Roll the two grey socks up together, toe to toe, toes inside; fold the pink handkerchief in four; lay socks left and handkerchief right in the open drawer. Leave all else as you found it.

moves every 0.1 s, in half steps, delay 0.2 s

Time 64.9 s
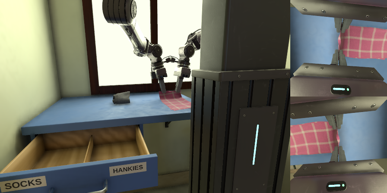C512 R542541474478597493484503599003e612447433 L524541471523597501516497401002e481457396

R508452454524500503500 L504454454522500505500
R511458436526500503500 L507458436526500505500
R514468423526500503500 L510468422526500505500
R514478419526500503500 L512478416524500503500
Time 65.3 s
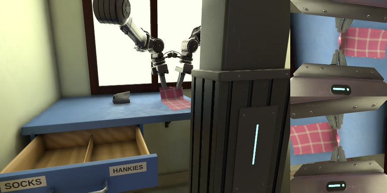C512 R543533468476597505484491598003e623446427 L525533466521597512516508402002e475459384

R514486417524500503500 L514486417524502503500
R514496419522500503500 L514498419522502503500
R512508424520502505500 L512510424520500503500
R511520434518502505500 L509520436518500503500e468484500
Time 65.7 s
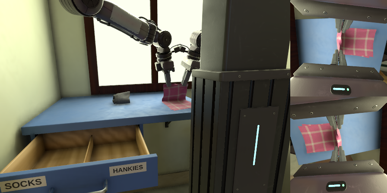C512 R546528451474594522484473595003e639442416 L528528448518594529515527405002e456455371

R511528446516500503500 L507528444516500503500
R510534454514500501500 L504536452514500503500
R508540456514500501500 L504540456512500503500
R508544458512502501500 L504542458512498503500
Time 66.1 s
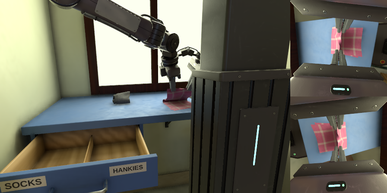C512 R548532437471590534486461591003e643440412 L531532434516590541514539409002e448451371

R508542462512502503500 L504542460512498503500
R505532470510502502500 L504534468508500502500
R505522480506502500521e484512495 L501522478506500500522
R502512490 L498512490
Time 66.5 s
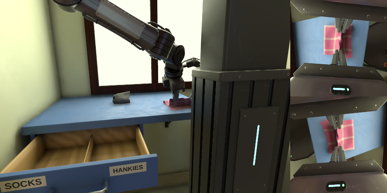C512 R550541428470586542486453587003e639445408 L532541425515586549514548413002e452453369

R502504500502500500500
hold
hold
hold
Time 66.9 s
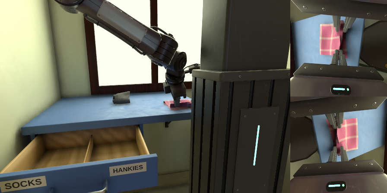C512 R550544425470584545487450585019e637447407 L532544422515584552513550414009e453453368

R498496496 L502496496
R502486492 L500486492
R507474486 L495474486500500500504
R515460487496500498500 L487458485498500502500
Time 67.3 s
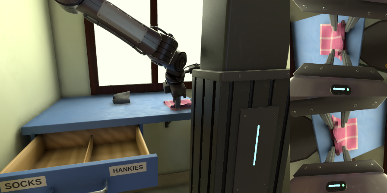C512 R550544425470584545487450585024e637447407 L532544422515584552513550414024e453453368

R522452491490500498503 L474448493492498502517
R531458518482502497500 L455452522484496499500
R534470540476502497505 L437462551478496501526
R534478550474500495500 L433468561478496501500
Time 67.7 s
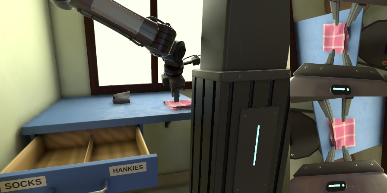C512 R554536423471586542486453587024e642442408 L529536420514586549514548413028e448450367

R534482548476498495500 L437470555478496501500
R538482548478500495500 L435474551480498503513
R542482548478500497500 L428480548480498503500
R547482554478500497500 L418488546480498501512
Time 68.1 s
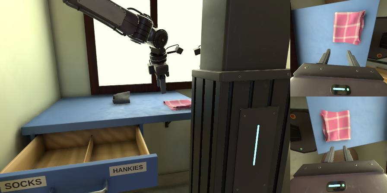C512 R561531433474593526485470594029e651432413 L515528432512593535516533407054e439444366

R555486563482500495500 L410496546480498501500
R557488567484500495500 L404502547480498501512
R555488567484500497500 L404502547480496501500
R553488567484500497500 L406502545480498501510
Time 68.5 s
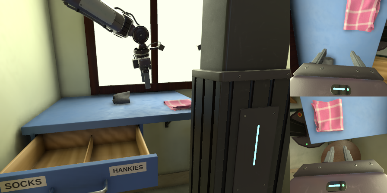C512 R571527445477596512485484598029e654425417 L498525443510597522518520404079e442447366

R553488561486500497500e492486532 L412502542482498501500
R544488550488500497500 L426500534484498501504
R530492536492500498500 L449498521490498502500
R517496519 L469498512494500502500
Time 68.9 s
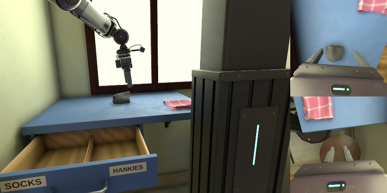C512 R583525460478598501485496599029e654422423 L477526454510599508520506402101e444448378

R508496504
R502498498
hold
hold
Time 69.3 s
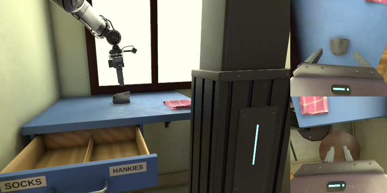C512 R588524466479598497485500599029e653421425 L469526458509600502521500402105e444447384

hold
hold
R498500500 L498500498
L496500498
